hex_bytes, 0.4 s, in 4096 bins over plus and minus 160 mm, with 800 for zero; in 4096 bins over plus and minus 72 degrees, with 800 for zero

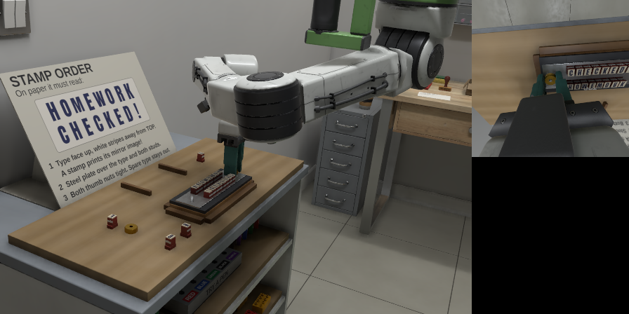R 22 428 1050, 0 100 0, -36 0 -93, 23. Base. Camera 487, 2 35 93, 100 -7 0

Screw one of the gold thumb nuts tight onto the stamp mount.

7FC8008038047FF969DE3800800800
